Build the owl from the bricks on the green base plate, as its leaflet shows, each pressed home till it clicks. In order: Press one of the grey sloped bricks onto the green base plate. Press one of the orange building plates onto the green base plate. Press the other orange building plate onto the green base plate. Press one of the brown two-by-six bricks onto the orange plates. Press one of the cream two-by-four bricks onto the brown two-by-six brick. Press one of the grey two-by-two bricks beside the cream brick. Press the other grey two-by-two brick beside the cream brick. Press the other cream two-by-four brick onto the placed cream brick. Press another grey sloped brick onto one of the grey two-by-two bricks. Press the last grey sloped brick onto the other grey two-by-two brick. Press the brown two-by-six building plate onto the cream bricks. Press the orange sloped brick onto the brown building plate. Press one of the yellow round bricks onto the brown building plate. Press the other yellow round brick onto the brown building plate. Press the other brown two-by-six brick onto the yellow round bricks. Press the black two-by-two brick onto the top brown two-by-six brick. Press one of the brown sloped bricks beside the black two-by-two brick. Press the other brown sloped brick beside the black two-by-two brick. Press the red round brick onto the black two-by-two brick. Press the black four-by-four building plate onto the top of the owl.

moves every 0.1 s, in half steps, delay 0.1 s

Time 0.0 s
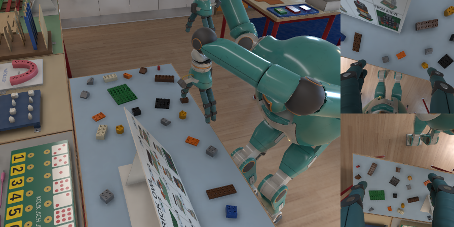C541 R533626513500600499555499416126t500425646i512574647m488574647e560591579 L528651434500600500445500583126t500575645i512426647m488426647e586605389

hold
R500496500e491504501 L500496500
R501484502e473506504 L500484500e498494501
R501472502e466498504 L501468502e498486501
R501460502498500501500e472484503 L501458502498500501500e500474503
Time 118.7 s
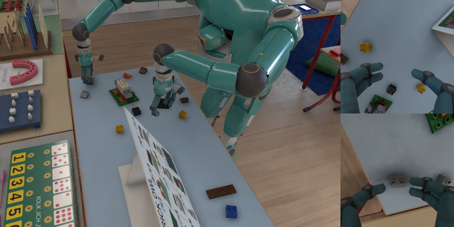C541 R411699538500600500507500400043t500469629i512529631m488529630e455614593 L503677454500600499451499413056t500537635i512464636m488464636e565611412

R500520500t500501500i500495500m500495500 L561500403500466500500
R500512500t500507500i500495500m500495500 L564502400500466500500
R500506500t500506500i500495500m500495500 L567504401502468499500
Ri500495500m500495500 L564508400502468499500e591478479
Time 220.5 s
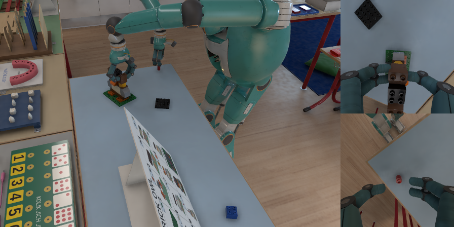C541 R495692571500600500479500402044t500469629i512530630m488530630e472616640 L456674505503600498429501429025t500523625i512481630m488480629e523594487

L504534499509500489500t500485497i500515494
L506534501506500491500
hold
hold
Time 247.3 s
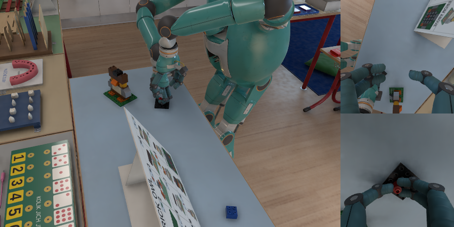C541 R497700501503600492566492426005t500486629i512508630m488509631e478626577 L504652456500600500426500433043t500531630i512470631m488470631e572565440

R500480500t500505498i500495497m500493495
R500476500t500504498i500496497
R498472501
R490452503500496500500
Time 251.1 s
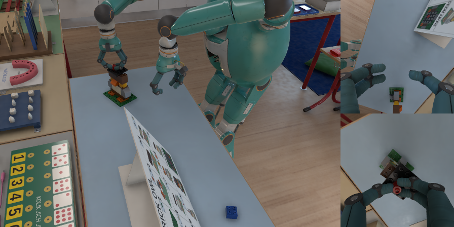C541 R447666512506600498600494497006t500485630i512507630m488509630e472605582 L504651456499600500426499433043t500531630i512470631m488470631e572565440

R501514502
R501514502
hold
hold
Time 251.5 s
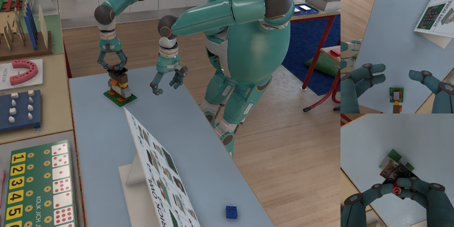C541 R447667512506600498600494497006t500485629i512507629m488509630e471605582 L504652456499600500426500433043t500531630i512470631m488470631e572565440

R500506503t500504499i500497499m500496498
R500500503t500500501i500499500m500499500
R500498503t500498500i500501500m500501500
Rt500497500i500503500m500503500
R500496500t500496500i500504500m500504500
R500496500501500502500t500493500i500510500m500509500
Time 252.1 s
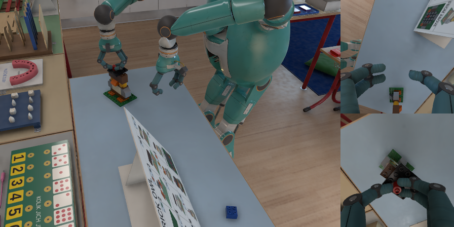C541 R447667512507600498600493497010t500483629i512509629m488511630e471605583 L504651456499600500426499433043t500531630i512470631m488470631e572565440

R497492500502500506500t500496500i500509501m500508500
R496490501501500509500t500499500
R496492501500500514500i500504501
R496500501501500519500
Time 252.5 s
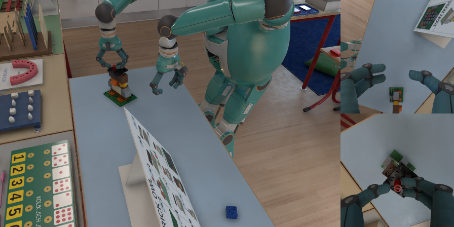C541 R447665512501600499600499497023t500479630i512518630m488519630e471604583 L504651456499600500426499433043t500531630i512470631m488470631e572565440

R496504501502500516500
R496508501501500509500
R498516501
R501522502
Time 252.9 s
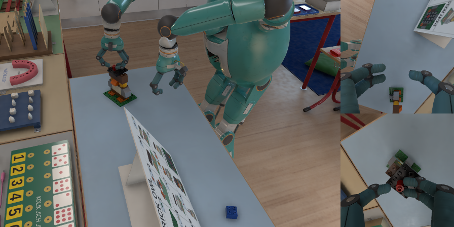C541 R445666512491600500600509498023t500479630i512519630m488519630e471604584 L504651456499600500426499433043t500531630i512470631m488470631e572565440

R501524502
R502530503m500501502
R501532504i500503503
R500534503i500504504m500503504
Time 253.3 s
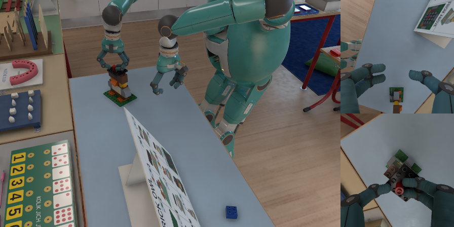C541 R446668512492600499600508498020t500480629i512516627m488517627e471605585 L504651456499600500426499433043t500531630i512470631m488470631e572565440

R498534504i500505505m500504505
Ri500506506m500505506
R497524502i500507507m500506507
R497512502t500499502i500508508m500507507
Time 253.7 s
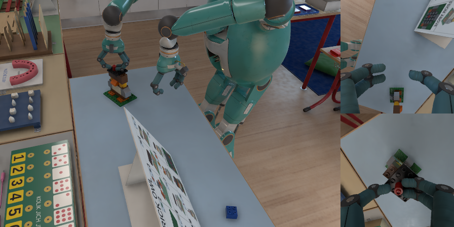C541 R446668512492600499600508498019t500480629i512516627m488517628e471605584 L504652456500600500426500433043t500531630i512470631m488470631e571565440

R496494501i500509508m500507507
R496478501m500507507
R500478500i500507504m500506504
Rt500500499i500500499m500500498
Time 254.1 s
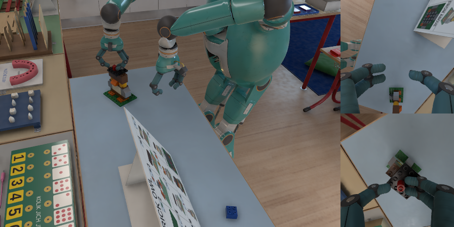C541 R445664512492600500600508498028t500479630i512524635m488523635e470603584 L504651455499600500426499433043t500531630i512470631m488470631e572565440

Ri500496496m500497496
R499502498i500495496m500496496
hold
R500500500t500495500i500504499m500504499
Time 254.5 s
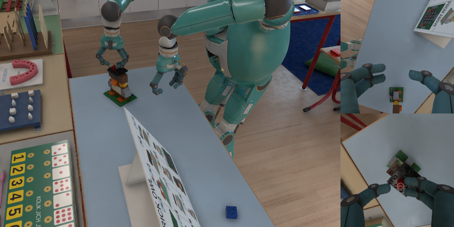C541 R446664512492600500600508498024t500479629i512520631m488520631e471603584 L504651456499600500426499433043t500531630i512470631m488470631e572565440

R503496505t500488501i500513501m500513501
R507488510500498500500t500485507i500516507m500516507
R513478518500494500500t500486508i500513507e492480523
R518468529500492497500i500508506m500508506
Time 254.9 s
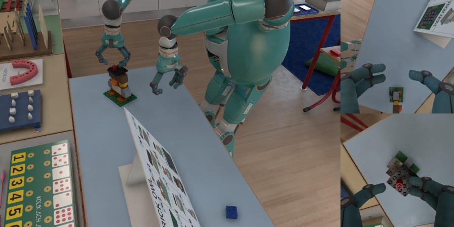C541 R447661514492600500600508500053t500465635i512535636m488535636e470601587 L504651456499600500426499433043t500531630i512470631m488470631e572565440

R525458539499490496500
R534454547501488494500t500499501
R539460555501486494500
R541468561501486494500
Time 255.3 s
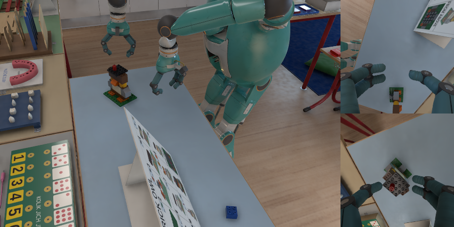C541 R454651524495600499599505509060t500461638i512538639m488538639e467596599 L504651456499600500426499433043t500531630i512470631m488470631e572565440

R539482558503486493500
R533494550503486493500
R528508539501490494500
R522516531500492497500
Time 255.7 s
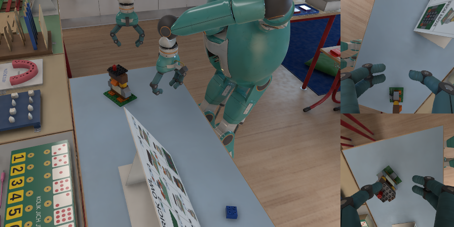C541 R462649536499600499598501518060t500461638i512538639m488538639e466595610 L504651456499600500426499433043t500531630i512470631m488470631e572565440

R515518521
R508514511502496499500e500500510
R503508505e500496503
R501502502
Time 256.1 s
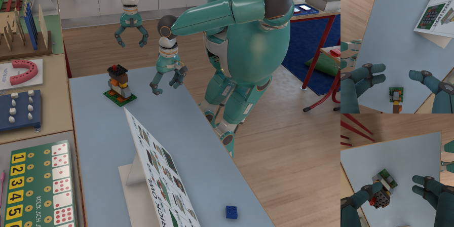C541 R465652539499600500598501521060t500461638i512538639m488538639e466596613 L504651456499600500426499433043t500531630i512470631m488470631e572565440

hold
hold
hold
hold
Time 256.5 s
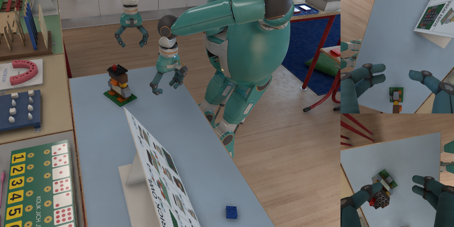C541 R465652539499600500598500521060t500461638i512538639m488538639e466596613 L504651456499600500426499433043t500531630i512470631m488470631e572565440

hold
hold
hold
hold
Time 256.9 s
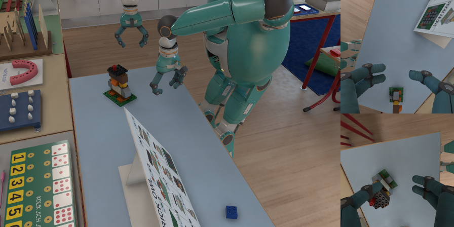C541 R465652539500600500598500521060t500461638i512538639m488538639e466596613 L504651456499600500426499433043t500531630i512470631m488470631e572565440

done
